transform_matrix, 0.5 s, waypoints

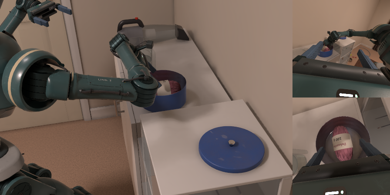R 541 -286 113, 42 -44 -79, -72 -70 1, 110. L 423 88 337, -6 -100 -7, -100 7 -6, 110. Camera -499 -1033 888, 66 50 -56, 58 -81 -6
right matrix: 0.556 -0.716 0.422 0.541 -0.563 -0.698 -0.442 -0.286 0.612 0.008 -0.791 0.113; gripper: 0.110
left matrix: -0.066 -0.996 -0.063 0.423 -0.065 0.067 -0.996 0.088 0.996 -0.062 -0.070 0.337; gripper: 0.110

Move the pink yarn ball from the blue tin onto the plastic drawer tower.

right matrix: 0.558 -0.713 0.425 0.549 -0.561 -0.701 -0.440 -0.295 0.612 0.007 -0.791 0.083; gripper: 0.107
